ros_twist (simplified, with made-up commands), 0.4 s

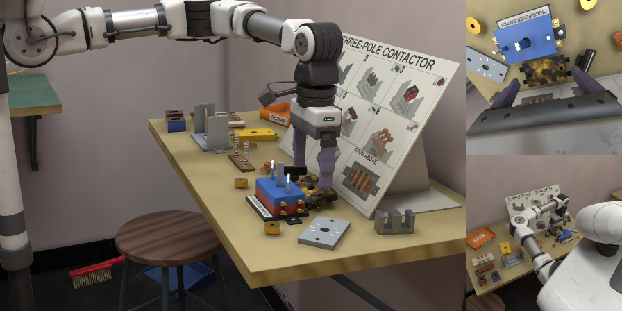R 545 -486 57, -2 -1 -100, 37 93 -2, 103. Base. Camera -184 -1173 424, 59 74 -32, 78 -63 0

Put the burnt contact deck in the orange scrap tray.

twist: {linear: {x: -0.002, y: 0.003, z: -0.047}, angular: {x: 0.05, y: 0.01, z: 0.00}}
gripper: {position: 0.103}
cmd_vel: {linear: {x: 0.000, y: 0.000}, angular: {z: 0.000}}
